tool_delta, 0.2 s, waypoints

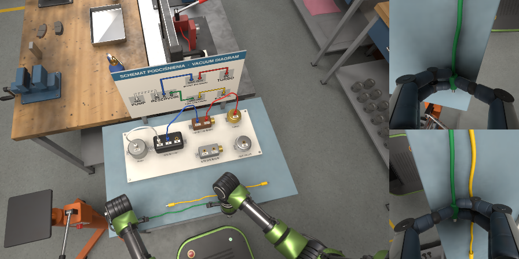R 140 1073 135, 4 98 21, -21 -19 96, 4, tips 0 -9 126, 12 12 131, -12 12 130. L -266 1074 44, -12 98 14, 20 16 -97, 4, tips 0 9 125, 12 -12 130, -12 -12 130. Base. Camera 1075, 0 91 41, 100 0 0

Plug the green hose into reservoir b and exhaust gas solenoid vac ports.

R478507482477513502496t500512492i500486492m500486492 L523462477525511489496t500482486i500518489m500518489 B500500500
